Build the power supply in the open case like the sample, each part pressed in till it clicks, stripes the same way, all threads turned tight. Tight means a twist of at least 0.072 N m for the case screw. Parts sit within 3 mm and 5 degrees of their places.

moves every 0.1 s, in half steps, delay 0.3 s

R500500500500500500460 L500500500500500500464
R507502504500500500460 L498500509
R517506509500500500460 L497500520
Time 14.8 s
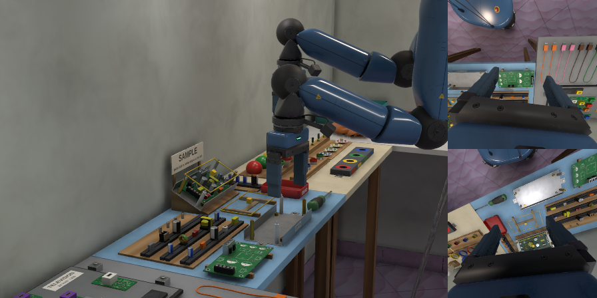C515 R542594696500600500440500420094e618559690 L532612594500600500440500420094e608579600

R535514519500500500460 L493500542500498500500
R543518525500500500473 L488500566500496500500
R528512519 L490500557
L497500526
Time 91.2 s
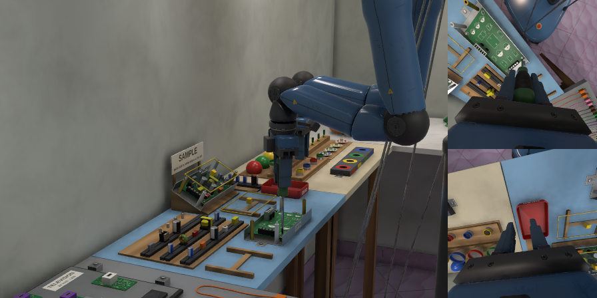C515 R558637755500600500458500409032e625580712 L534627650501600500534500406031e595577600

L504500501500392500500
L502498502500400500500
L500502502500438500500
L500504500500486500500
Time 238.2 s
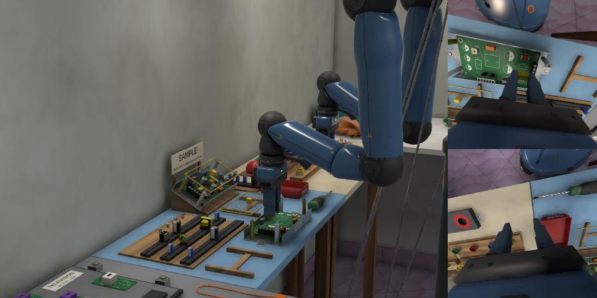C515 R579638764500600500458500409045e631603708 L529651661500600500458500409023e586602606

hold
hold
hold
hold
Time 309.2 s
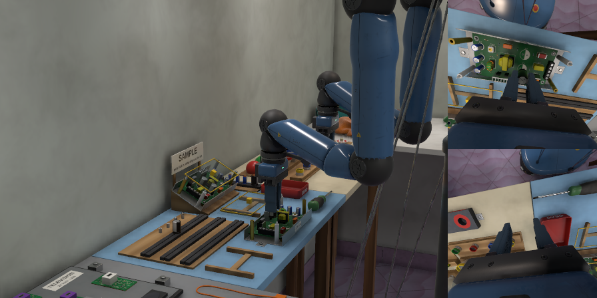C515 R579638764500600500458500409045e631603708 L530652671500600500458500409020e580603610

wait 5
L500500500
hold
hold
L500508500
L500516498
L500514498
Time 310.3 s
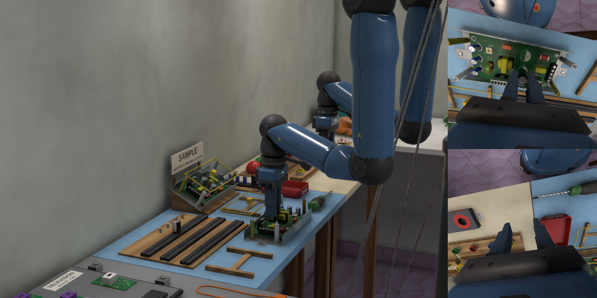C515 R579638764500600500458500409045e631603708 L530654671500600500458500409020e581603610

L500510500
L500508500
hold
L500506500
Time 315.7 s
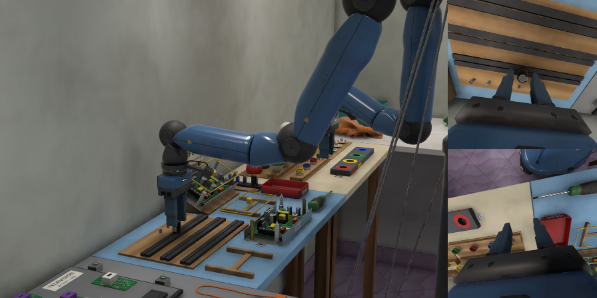C515 R579638764500600500458500409045e631603708 L466656659500600500457500410036e541594630

L500498500500500500464
hold
hold
hold
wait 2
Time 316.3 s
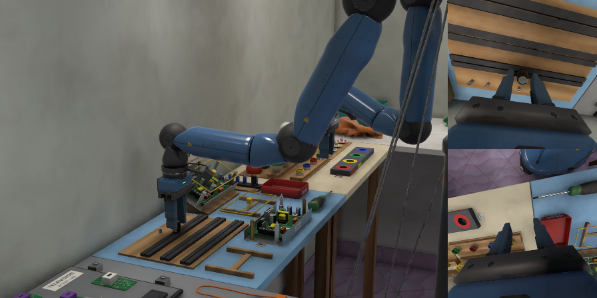C515 R579638764500600500458500409045e631603708 L466657659500600500457500410034e540594630

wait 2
L500486500
L502470500
L506448501
L516436501
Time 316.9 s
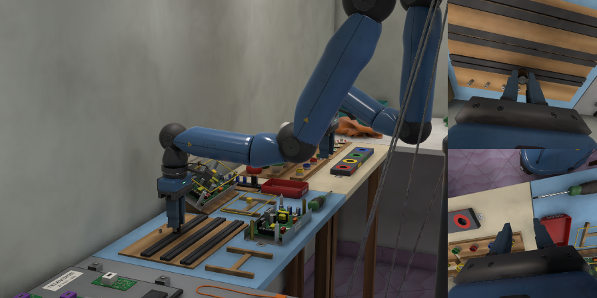C515 R579638764500600500458500409045e631603708 L466657659500600500457500410020e540594630

L543448505
L572470508
L591488509
L601498511
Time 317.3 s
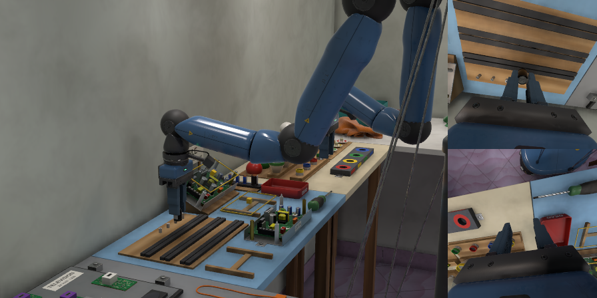C515 R579638764500600500458500409045e631603708 L468646659500600500457500410020e542595629

L605502510
L605502510
L605502510
L605500510
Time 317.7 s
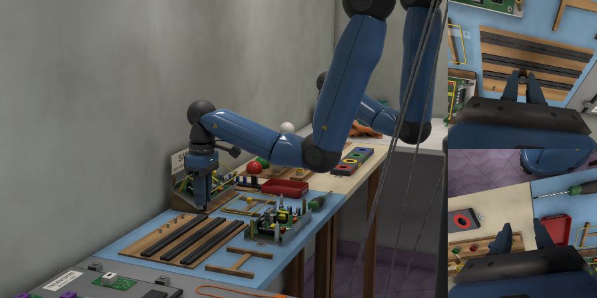C515 R579638764500600500458500409045e631603708 L487642662500600500457500410020e556600626

L604500513
L604502513500498498500
L601504511
L593508508
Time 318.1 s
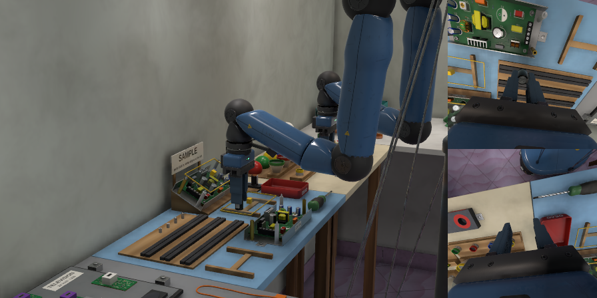C515 R579638764500600500458500409045e631603708 L510642664500600500457499410020e573603618

L568530506
L543552505
L521550504
L505536503
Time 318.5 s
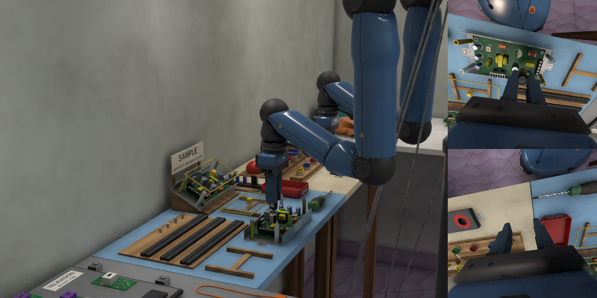C515 R579638764500600500458500409045e631603708 L532643666500600499458499409020e583602608

L500518500
hold
L500500500
hold
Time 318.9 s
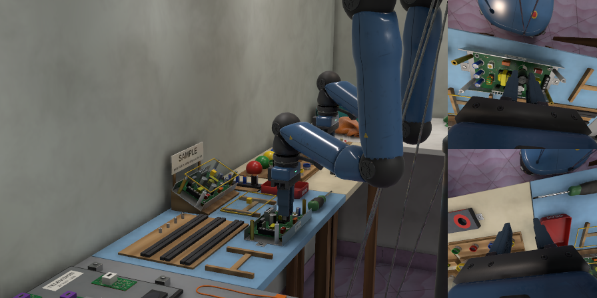C515 R579638764500600500458500409045e631603708 L538653667500600499458500409020e585602604

hold
hold
hold
hold
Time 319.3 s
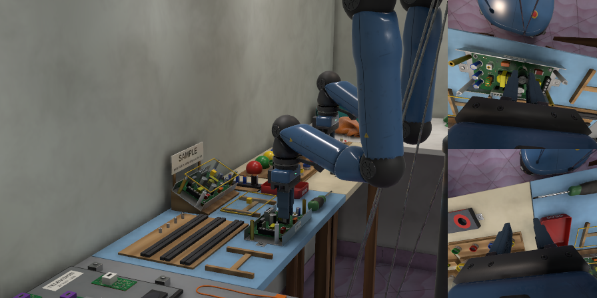C515 R579638764500600500458500409045e631603708 L538654667500600500458500409020e585602603

hold
L500506500
L500514500
L500514498
L498510500
L500508500
hold
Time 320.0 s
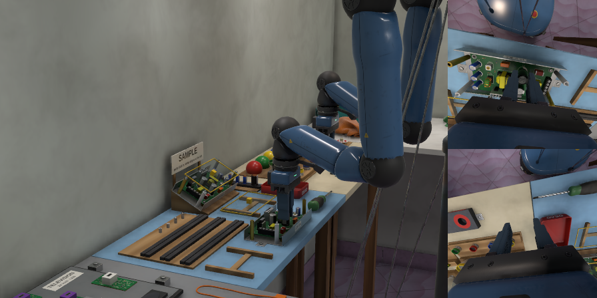C515 R579638764500600500458500409045e631603708 L538655667500600499458500409021e585602603

hold
L498508500
L498512498
L500512498
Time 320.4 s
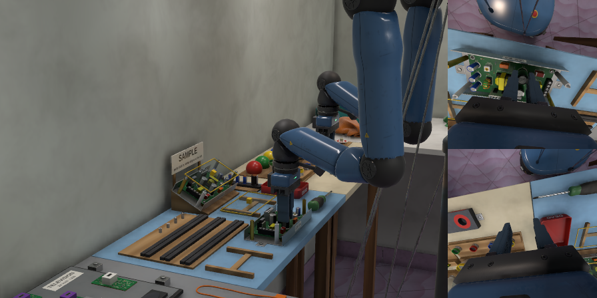C515 R579638764500600500458500409045e631603708 L538656667500600500458500409020e585602603

L500516498
hold
hold
L500512498
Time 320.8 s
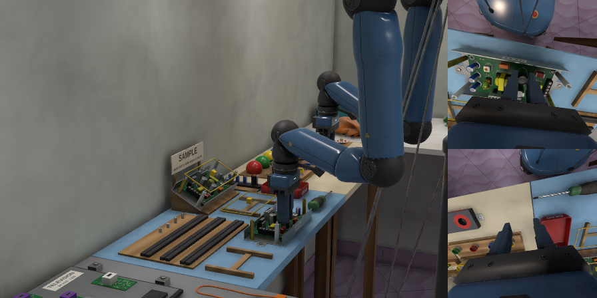C515 R579638764500600500458500409045e631603708 L538657667501600500458500409020e585602603

L500508498
L500504498
L500500498500500500510
L500500498500500500504
hold
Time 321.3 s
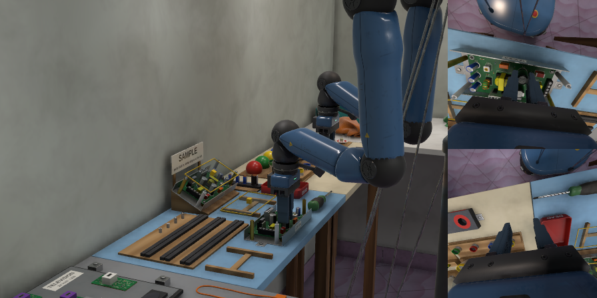C515 R579638764500600500458500409045e631603708 L538657667500600500458500409020e585602603

hold
hold
hold
hold
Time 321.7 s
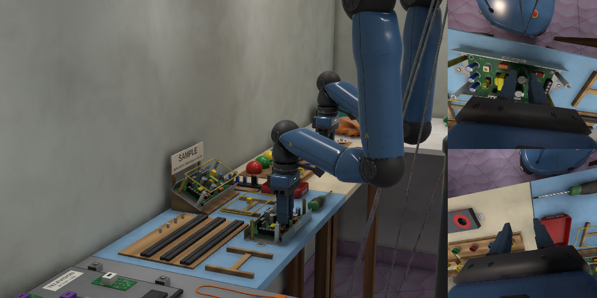C515 R579638764500600500458500409045e631603708 L538657667500600500458500409030e585602603

hold
hold
R490502492502498500487 L500486500
R475504482 L500474500
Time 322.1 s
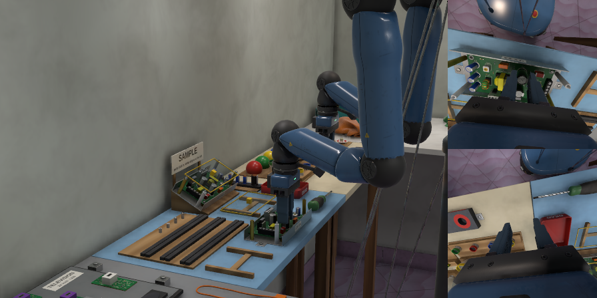C515 R579638764500600500458500409045e631603708 L538657667500600500458500409024e585602603

R453506465500500500500 L494466499
R435508450 L481462497500500502496
R423512440 L462472492503500504500
R416512437 L443488488503500504500
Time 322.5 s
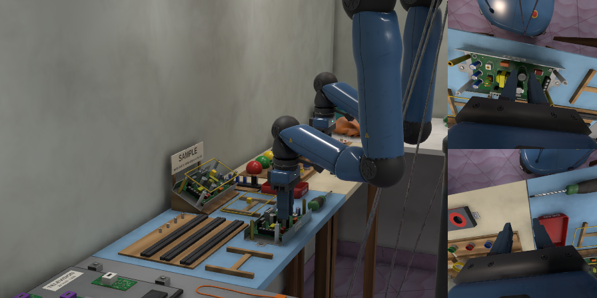C515 R575639762500600501458501409036e631603708 L538653667500600500458500409024e585602603

R414512436 L422494483501500506500
R414512436 L406494482501500508500
R414512436498502500500 L399494479503500508500
R414512436 L397492477503500508500
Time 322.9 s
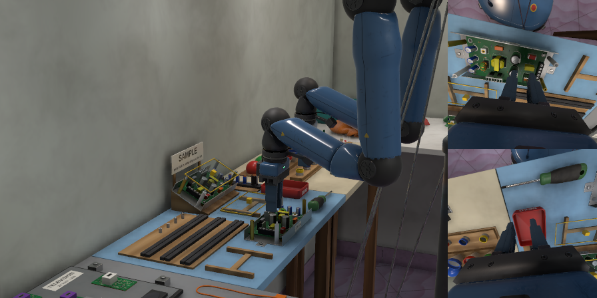C515 R558641748500600501458501409032e627603711 L528648665498600501458501409020e584602607

R414512436 L397492477501500508500
R414512436 L397492477501500508500
R414512436 L395492478503500508500
R420514439 L397492479503500508500
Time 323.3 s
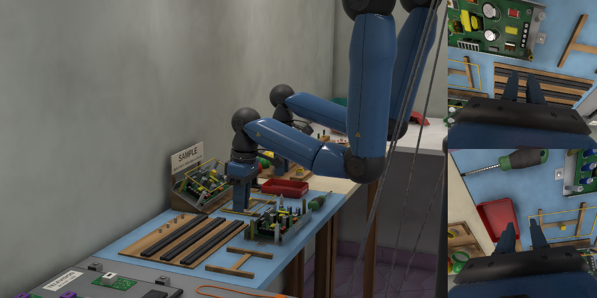C515 R539644734501600500458501409032e616602713 L505647660493600504458501409020e577603615

R435524452 L403494480503500508500
R453534465 L416494482501500508500
R475536482 L441494488501500506500
R493530495 L464496494501500504500
